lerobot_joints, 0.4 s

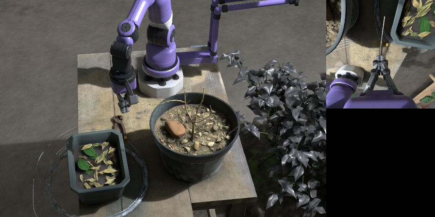R joints 28 5 113 1 63 -45, 241 -131 134, -1 0 -100, 28 -96 -1, 0. Camera 1344 -163 1200, -71 9 -70, 12 99 1
{"j1.pos": 28.3, "j2.pos": 4.9, "j3.pos": 112.6, "j4.pos": 0.5, "j5.pos": 63.3, "j6.pos": -45.0, "grip.pos": 0}

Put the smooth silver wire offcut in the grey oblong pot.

{"j1.pos": 31.5, "j2.pos": 23.6, "j3.pos": 87.4, "j4.pos": 0.3, "j5.pos": 69.0, "j6.pos": -44.8, "grip.pos": 0}
